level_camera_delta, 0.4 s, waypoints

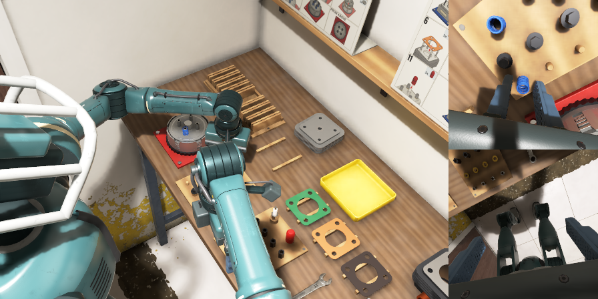R -9 759 454, 0 100 0, 32 0 -95, 110. L 3 1014 852, -2 100 2, -97 -2 25, 29. Base. Camera 1047, 0 75 66, 100 0 0

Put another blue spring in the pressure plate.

R500500501 L500501500499500500471 B500500499
